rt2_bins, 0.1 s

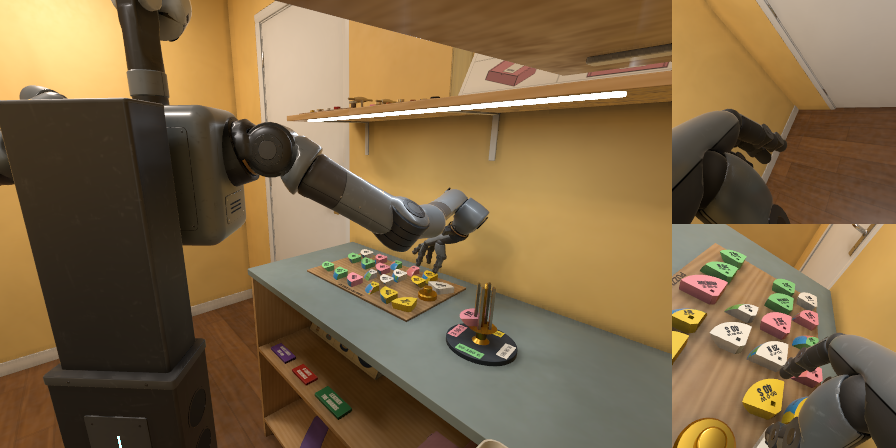R 426 -623 90, -3 7 -100, 87 50 1, 75, tips 17 36 123, 29 102 125, 6 153 101, -18 103 121. L 417 443 408, 0 -1 -100, -100 -1 0, 96, tips 17 13 122, 29 -106 123, 6 -107 125, -18 -107 121. Base. Camera -580 -383 495, 97 6 -25, 6 -100 -1

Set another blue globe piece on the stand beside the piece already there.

0 132 128 125 127 129 131 54 128 128 128 128 128 128 128 128 128 128 128 128 128 128 128 128 128 128 0 128 128 128 128 128 128 128 128 128 128 128 128 128 128 128
